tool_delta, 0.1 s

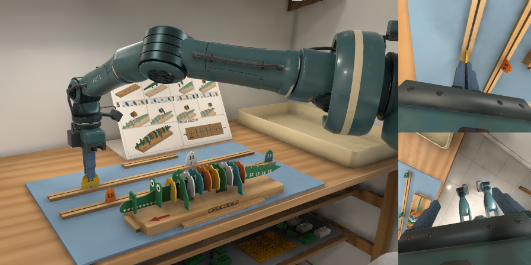R 524 139 1003, 0 100 0, 97 0 -24, 110. L -252 411 910, 1 100 0, 57 0 -82, 3. Base. Camera 469, 1 31 95, 100 -4 0

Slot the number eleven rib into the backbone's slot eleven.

L500500496500500500498
